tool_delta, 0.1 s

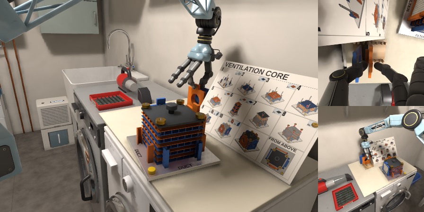R 181 237 906, -6 100 -3, -86 -7 -50, 17, tips 0 -22 176, 30 122 159, 0 19 178, -30 124 157. Base. Camera 402, 1 36 93, 100 -3 0

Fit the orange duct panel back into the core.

R500500500500500500491t500505500i500503498m500496500r500500501 B500500500
